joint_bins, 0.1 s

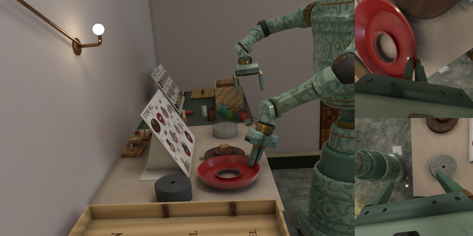R joints 76 60 -90 114 108 -68 -20, 408 -195 211, 1 42 -91, 100 -3 -1, 110. L joints 64 38 -97 80 59 -63 4, 539 261 43, 37 10 -92, -90 -22 -39, 7. Torso joints 366. Base. Camera 874 1384 603, -6 -95 -30, -99 10 -10

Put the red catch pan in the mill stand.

128 128 128 128 128 128 128 255 132 132 129 135 133 122 129 0 128 128 128 128
